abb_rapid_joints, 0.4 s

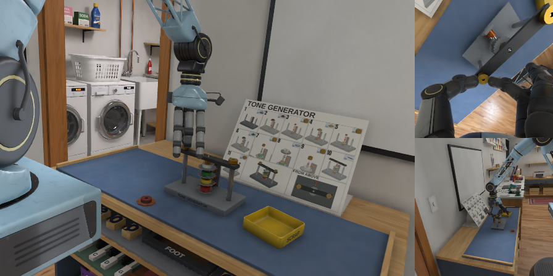R joints -31 30 -31 113 14 47 135, 623 48 149, -10 -8 -99, -78 -61 12, 17, tips 0 -22 159, 30 96 175, 0 18 161, -30 95 176. Torso joints 521. Camera -99 -438 411, 84 48 -26, 52 -85 9
MoveAbsJ [-31.2,29.9,-30.5,113.1,14.4,47.4,135.1], vmax, fine, tool0;
g_MoveTo 16.9;
Set_thumb [0.0,-22.3,159.0];
Set_index [30.3,96.2,175.2];
Set_middle [0.0,18.0,161.5];
Set_ring [-30.3,95.1,175.7];
Set_torso [521.4];

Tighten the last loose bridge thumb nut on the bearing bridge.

MoveAbsJ [-32.2,30.9,-32.8,112.3,17.1,49.3,143.5], vmax, fine, tool0;
g_MoveTo 2.0;
Set_thumb [0.0,-0.3,144.0];
Set_index [30.3,94.8,175.8];
Set_middle [0.0,-16.0,135.5];
Set_ring [-30.3,94.8,176.5];
